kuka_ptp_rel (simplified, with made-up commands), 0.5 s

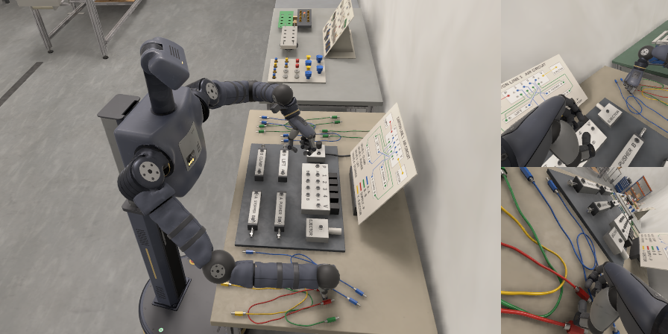R joints 47 17 -39 50 71 -81 -103, 600 -150 0, 19 -2 -98, -36 93 -9, 13, tips 17 27 107, 18 66 108, 6 44 74, -10 40 66, -21 39 59. L joints 30 61 -20 133 67 -77 48, 441 202 270, -6 -34 -94, -99 17 0, 11, tips 17 -28 106, 18 -66 108, 6 -44 74, -10 -40 66, -21 -39 60. Torso joints 748. Base. Camera 649 -961 1250, -24 71 -66, 96 29 -4

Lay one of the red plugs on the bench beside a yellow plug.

R: PTP_REL {A1 -0.06, A2 0.02, A3 0.14, A4 -0.12, A5 0.16, A6 0.09, A7 -0.24}
R: GRIP(5.7)
R: SET_thumb({thumb_x 0.0, thumb_y 4.6, thumb_z -1.0})
R: SET_index({index_x 0.3, index_y -5.7, index_z -0.4})
L: PTP_REL {A1 0.06, A2 -0.06, A3 -0.05, A4 -0.06, A5 -0.02, A6 -0.04, A7 -0.02}
L: GRIP(11.5)
